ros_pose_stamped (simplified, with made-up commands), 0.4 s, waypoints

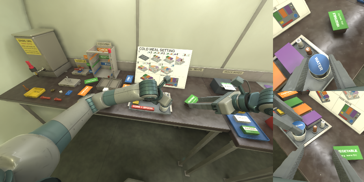R 541 -240 142, 54 47 -70, 65 -76 0, 70. L 583 -95 87, 53 -43 -73, -64 -77 0, 50. Base. Camera 138 12 543, 73 12 -67, 17 -99 0
right_pose: {position: {x: 0.5414, y: -0.2398, z: 0.1418}, orientation: {x: -0.864, y: -0.318, z: -0.365, w: 0.137}}
right_gripper: {position: 0.0699}
left_pose: {position: {x: 0.5828, y: -0.0954, z: 0.0873}, orientation: {x: 0.876, y: -0.315, z: 0.343, w: 0.121}}
left_gripper: {position: 0.0501}
base: {forward: 0.0000, left: 0.0000, turn_left: 0.000}

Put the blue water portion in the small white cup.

right_pose: {position: {x: 0.5414, y: -0.2399, z: 0.1419}, orientation: {x: -0.865, y: -0.318, z: -0.365, w: 0.136}}
left_pose: {position: {x: 0.5824, y: -0.0955, z: 0.0686}, orientation: {x: 0.876, y: -0.315, z: 0.344, w: 0.122}}
left_gripper: {position: 0.0641}
base: {forward: -0.0002, left: 0.0000, turn_left: 0.000}
